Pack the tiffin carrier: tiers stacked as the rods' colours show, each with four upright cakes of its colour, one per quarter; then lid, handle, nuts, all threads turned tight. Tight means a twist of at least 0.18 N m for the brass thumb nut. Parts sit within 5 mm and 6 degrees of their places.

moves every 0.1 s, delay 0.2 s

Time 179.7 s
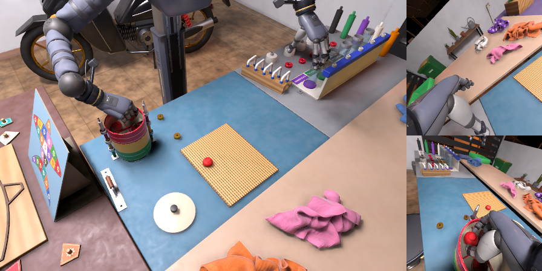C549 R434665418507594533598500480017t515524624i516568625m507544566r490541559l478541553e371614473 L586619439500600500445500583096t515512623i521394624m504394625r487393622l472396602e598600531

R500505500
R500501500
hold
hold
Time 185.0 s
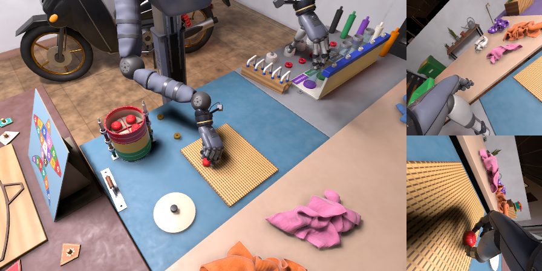C549 R506697389472590468568495427019t515522624i515568625m507544571r490540562l479539556e433644461 L586619439500600500445500583096t515512623i521394624m504394625r487393622l472396602e598600531

hold
hold
R499490501t501505499m500500499r500501499l500501499
R498478501
R492466501500499500500
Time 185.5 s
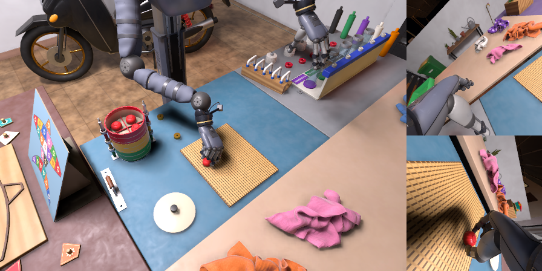C549 R506697389472590468568495427019t515522624i515568625m507544567r490541560l479540554e433644461 L586619439500600500445500583096t515512623i521394624m504394625r487393622l472396602e598600531

R484459502500496500500
R473457504500494500500
R465459505500492500500e454483491
R460462506501491500500
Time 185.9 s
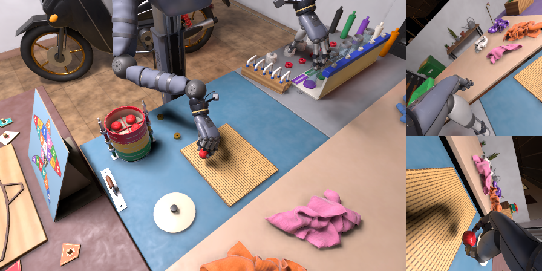C549 R501681390474590466570494429018t516523624i515568625m507544566r490542559l478541553e427642459 L586619439500600500445500583096t515512623i521394624m504394625r487393622l472396602e598600531

R457464506501490500500
R454468507501490500500
R452470508500489500500
R451472508500489500500
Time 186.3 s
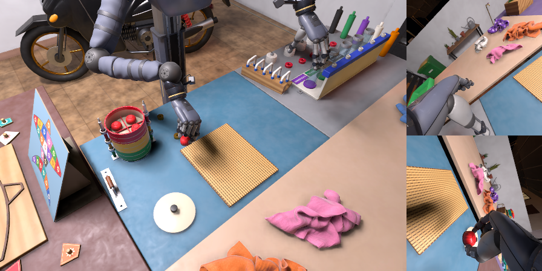C549 R484665392478591463579494440018t516523624i515567625m507544566r490542559l478541553e405633456 L586619439500600500445500583096t515512623i521394624m504394625r487393622l472396602e598600531

R452475507500489500500
R460482505501491500500
R470488504501493500500
R475491503500494500500
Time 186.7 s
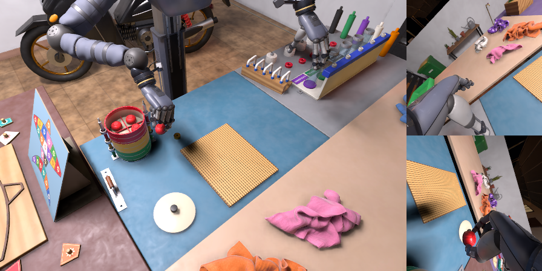C549 R464654395485590460588494453018t516523624i515567625m507544566r490542559l478541553e380613458 L586619439500600500445500583096t515512623i521394624m504394625r487393622l472396602e598600531

R475491503500495500500e484425495
R477492503500495500500e498401485
R479493504500494500500
R477494504500494500500
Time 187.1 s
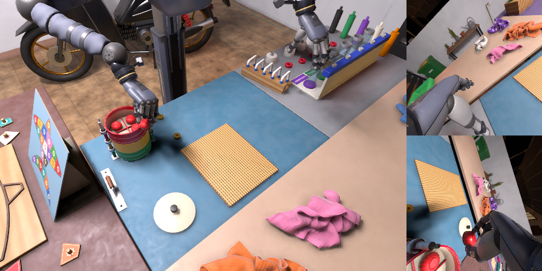C549 R453650396488590459592494461018t516523624i515567625m507544566r490542559l478541553e369587459 L586619439500600500445500583096t515512623i521394624m504394625r487393622l472396602e598600531

R475495504500494500500
R472497504501494500500
R466503505501493501500
R464511506500492501500
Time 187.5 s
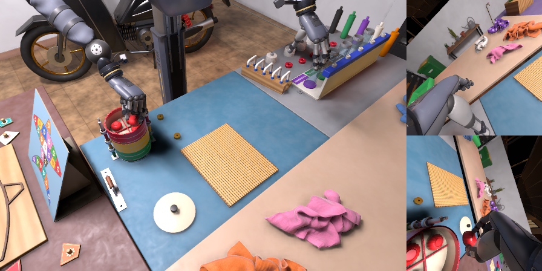C549 R443648398492590458595494470018t516523624i515567625m507544566r490542559l478541553e371558457 L586619439500600500444500583096t515512623i521394624m504394625r487393622l472396602e598599531

R473521505500494500500
R485531503500497500500
R494537501
R499537500
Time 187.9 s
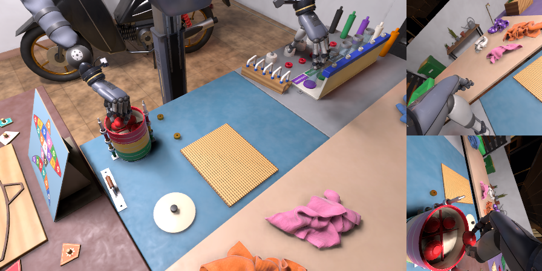C549 R431654400496590457598494479018t516523624i515567625m507544566r490542559l478541553e368555463 L586619439500600500445500583096t515512623i521394624m504394625r487393622l472396602e598599531

R500529500
R501518501
R500509501
R500504501
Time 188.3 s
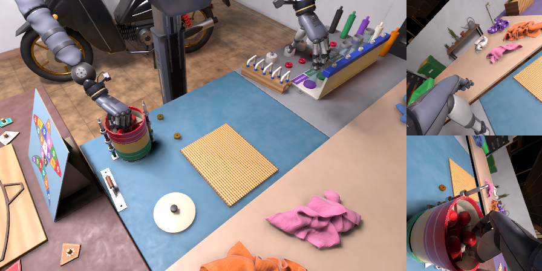C549 R430668399496590457598495479018t516523624i515567625m507544566r490542559l478541553e366569462 L586619439500600500445500583096t515512623i521394624m504394625r487393622l472396602e598599531

hold
hold
Rt501505499i500495499
hold
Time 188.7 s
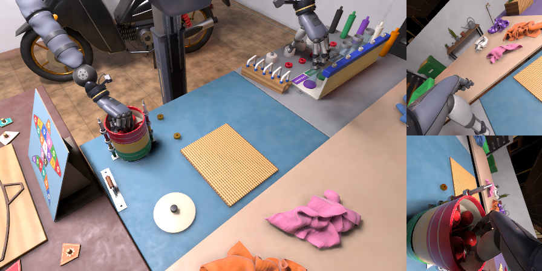C549 R430670400496590457598495479018t515523624i515567625m507544566r490542559l478541553e366572462 L586619439500600500445500583096t515512623i521394624m504394625r487393622l472396602e598599531

hold
Rt501503500i501497500
R500500500t500501500i500499500
Rt500499500i500501500
R500498500t500498500i500502500
R499489500t500496500i500504500
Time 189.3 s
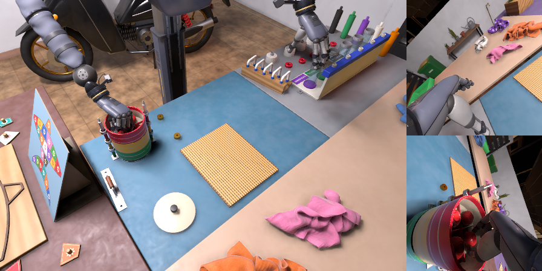C549 R430670400496590457598495479018t515522624i515568625m507544566r490542559l478541553e366572462 L586619439500600500445500583096t515512623i521394624m504394625r487393622l472396602e598599531

R499479500t500494500i500507500m500500501r500500501l500500501
R500466501t500493500i500510500m500500504r500500502
R501457501m500500506l500500502
R501455500500499500500m499500505r500500502
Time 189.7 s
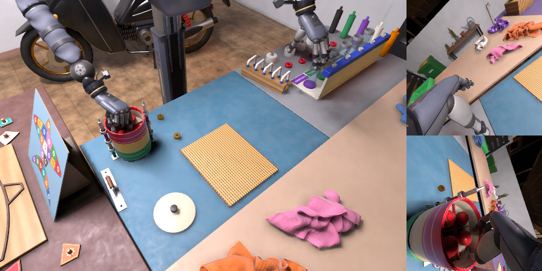C549 R430664400496590457598495479026t515517624i515574625m507544567r490542560l478541554e366567462 L586619439500600500445500583096t515512623i521394624m504394625r487393622l472396602e598599531

R501458500m499500504l501498503
R501467500r499500502l501498503
R500478500l501499503
R499489500r500500502l500500502
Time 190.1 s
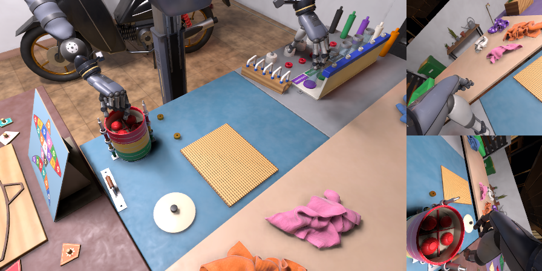C549 R430645400496590457598495480033t515514624i515580625m506544573r490542562l479540557e369549464 L586619439500600500445500583096t515512623i521394624m504394625r487393622l472396602e598599531

hold
hold
Rr500499501
R500500500500501500500t500501500i500499500r500499502
R500501501500503500500r500499501
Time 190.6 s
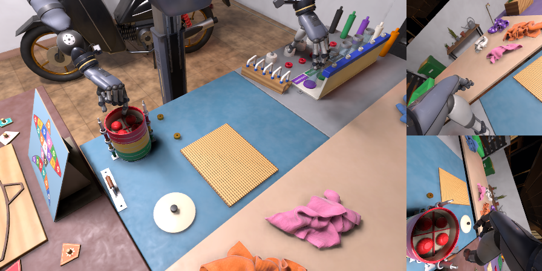C549 R430641400496590457598495480033t515513624i515580625m506544574r490542565l479539559e371542466 L586619439500600500445500583096t515512623i521394624m504394625r487393622l472396602e598599531

R499502502500507500500
R499503503499511500500
R498504503498513501500
R498505504498516501500e490517507
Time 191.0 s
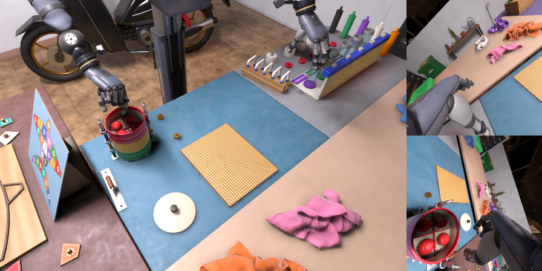C549 R430641400493590458596495473032t515514624i515579625m506544574r490540566l479539559e370544467 L586619439500600500445500583096t515512623i521394624m504394625r487393622l472396602e598599531

R498506504498517501500
R499506504498518501500
R499506504498518501500
R498506504498518502500
